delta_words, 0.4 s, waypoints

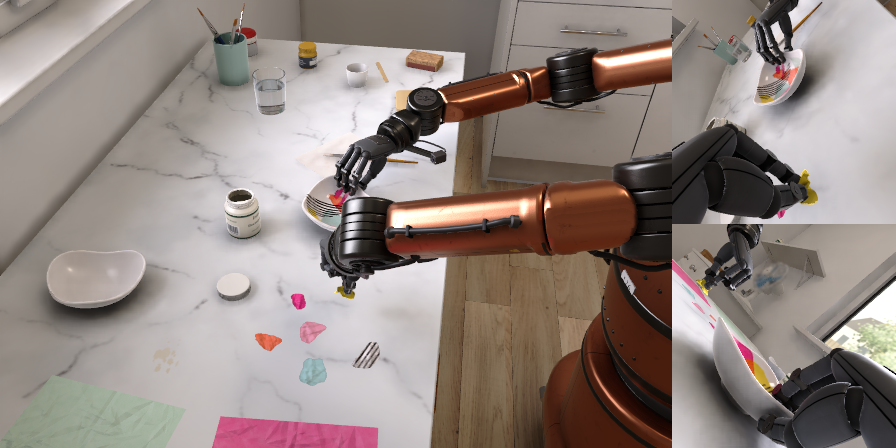R 23 656 913, -47 76 -46, -55 -66 -52, 3, tips 12 28 104, 18 43 105, 3 44 105, -11 49 102. L 8 634 650, -2 100 3, 32 3 -95, 0, tips 13 -34 105, 14 -45 106, 5 -37 59, -9 -34 53. Camera 688, -1 63 78, 100 1 0

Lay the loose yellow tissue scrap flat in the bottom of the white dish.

R right 0 tipaway 0 close 3t500503499i500500500m500499499r500500500 L left 2 up 40 away 63 ccw 15 open 1t500494498i501509497m500500497r500499498
